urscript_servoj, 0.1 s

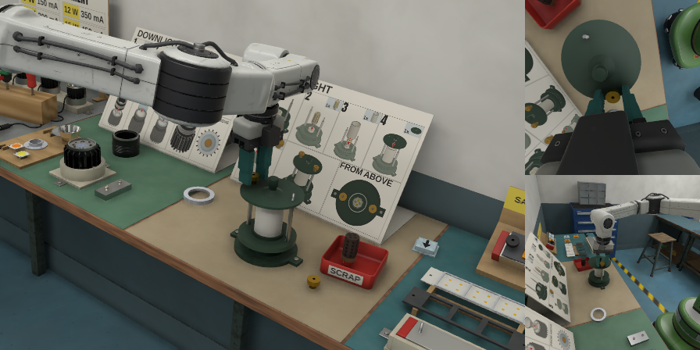R joints 82 84 -98 84 -95 82 -67, 739 -323 1005, 0 0 -100, -94 35 0, 35. Torso joints 522. Camera -275 -771 1552, 83 35 -44, 43 -90 10
servoj([1.4373, 1.4736, -1.7116, 1.4600, -1.6569, 1.4230, -1.1729])
rq_move(161)
set_torso([0.522])

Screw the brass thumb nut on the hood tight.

servoj([1.4349, 1.4849, -1.7271, 1.4582, -1.6408, 1.4094, -1.6355])
